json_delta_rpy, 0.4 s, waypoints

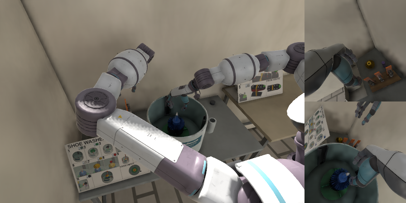R 663 147 308, 1 -1 -100, 68 73 0, 52, tips 22 23 153, 34 95 155, 9 96 155. L 778 428 408, -1 1 -100, -2 -100 -1, 62, tips 22 -16 154, 34 -99 155, 9 -99 155. Base. Camera -14 474 1021, 72 -18 -67, -27 -96 -3

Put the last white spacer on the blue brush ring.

{"right": {"position": {"x": 86.4, "y": -43.1, "z": 19.3}, "rotation": {"roll": -0.2, "pitch": 0.1, "yaw": 7.0}, "grip": 0.40, "thumb": {"thumb_x": -0.1, "thumb_y": 2.7, "thumb_z": -0.2}, "index": {"index_x": 0.0, "index_y": -1.4, "index_z": 0.0}, "middle": {"middle_x": 0.0, "middle_y": -3.1, "middle_z": -0.2}}, "left": {"position": {"x": -0.6, "y": 0.0, "z": -0.6}, "rotation": {"roll": 0.0, "pitch": 0.1, "yaw": 0.0}, "thumb": {"thumb_x": 0.1, "thumb_y": -0.8, "thumb_z": 0.0}, "index": {"index_x": 0.0, "index_y": -0.5, "index_z": 0.0}}, "base": {"forward": -0.1, "left": -0.1, "turn_left": 0.0}}
